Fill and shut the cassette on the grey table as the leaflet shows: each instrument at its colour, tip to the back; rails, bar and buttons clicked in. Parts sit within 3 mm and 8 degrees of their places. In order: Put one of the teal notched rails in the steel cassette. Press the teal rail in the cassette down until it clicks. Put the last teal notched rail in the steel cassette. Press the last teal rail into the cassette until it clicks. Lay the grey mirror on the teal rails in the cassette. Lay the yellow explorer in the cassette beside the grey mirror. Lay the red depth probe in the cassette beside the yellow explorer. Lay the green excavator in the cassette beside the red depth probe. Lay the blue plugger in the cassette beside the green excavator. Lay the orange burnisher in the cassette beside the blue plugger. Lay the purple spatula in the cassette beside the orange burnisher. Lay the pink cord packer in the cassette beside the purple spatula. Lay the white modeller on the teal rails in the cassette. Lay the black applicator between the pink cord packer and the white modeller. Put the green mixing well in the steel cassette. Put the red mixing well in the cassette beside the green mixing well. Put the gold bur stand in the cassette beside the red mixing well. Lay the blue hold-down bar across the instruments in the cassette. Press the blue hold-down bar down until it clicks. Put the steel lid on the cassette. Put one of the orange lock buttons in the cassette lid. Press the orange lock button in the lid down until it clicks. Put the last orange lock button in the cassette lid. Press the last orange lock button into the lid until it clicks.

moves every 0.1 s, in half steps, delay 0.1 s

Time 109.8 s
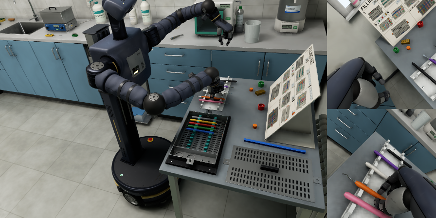C538 R543697523499600497537503593000t515536625i516559626m506543574r490540566l478539559e472650457 L571653589500600501415500552006t515468624i515438625m507457574r490459566l478461559e515633668

Rt501507498i501494498m500500497r500500497l501501498
hold
Rt501509498i501492498m500500497r500500497l501500497
Rm500500497r500500497l500500498
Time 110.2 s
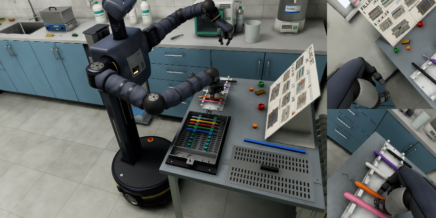C538 R543697523499600497537503593000t515536625i516558626m506544572r490540563l479540557e472650457 L571653589500600501415500552006t515468624i515438625m507457574r490459566l478461559e515633668

Rt500508498m500500497r500500497l500500498
Rm500500497r500500497l500500498
R500498500
R500486500m500500497r500501498l500501498
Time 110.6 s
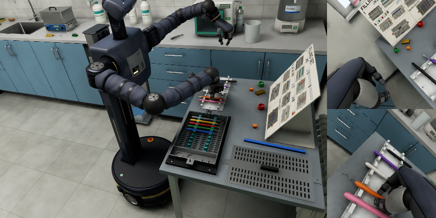C538 R543697523499600497537503593000t515537625i516558626m506544568r490540560l479539555e472650457 L571653589500600501415500552006t515468624i515438625m507457574r490459566l478461559e515633668

R498472500500502500500
R495462493500506500500
R494460485500512500500m500501499r499501499e489470480
R493468479500522500500
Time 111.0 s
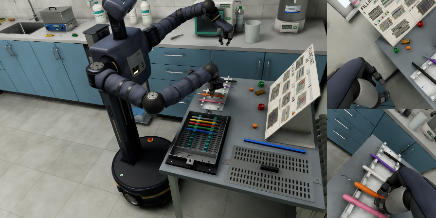C538 R543690521499600497542503591000t515537625i516558626m506544566r490541559l478541553e471646454 L571653589500600501415500552006t515468624i515438625m507457574r490459566l478461559e515632668

R489478476502530500500
R490486474502534500500
R490490474500536500500
R489492476500536500500
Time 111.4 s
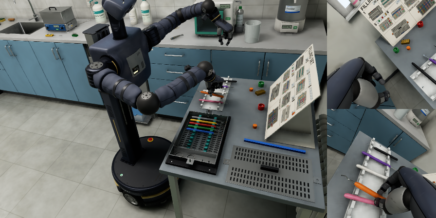C538 R541687517498600498560503580000t515537625i516558626m506545566r490541558l478541553e467643449 L571653589500600501415500552006t515468624i515438625m507457574r490459566l478461559e515632668

R489492476500536498500
R490492474500536498500
R490492474500536500500
R490494474500538500500e479480481
